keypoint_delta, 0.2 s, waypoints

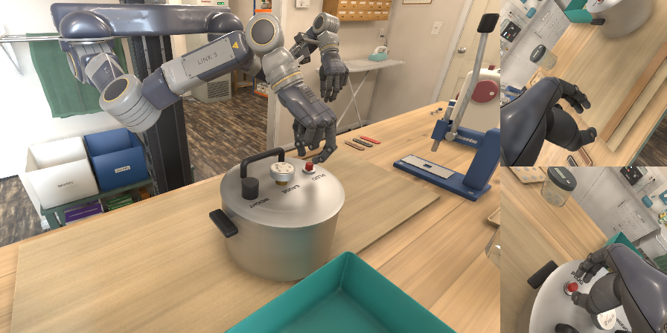R 124 247 480, 0 100 0, 76 0 -65, 21, tips 15 28 125, 24 64 126, 6 64 125, -10 42 58, -22 41 52. L 258 244 898, 0 100 1, -16 -1 99, 31, tips 15 -24 124, 24 -70 126, 6 -70 126, -10 -40 66, -21 -39 60. Base. Camera 450, 0 50 86, 100 0 0

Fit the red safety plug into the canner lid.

R499499499498500505504500499t500498500i500502500m500503500r500499506l500499503 L500500500500500505501500496t500499500m500500499r500500498l499500499 B499500500
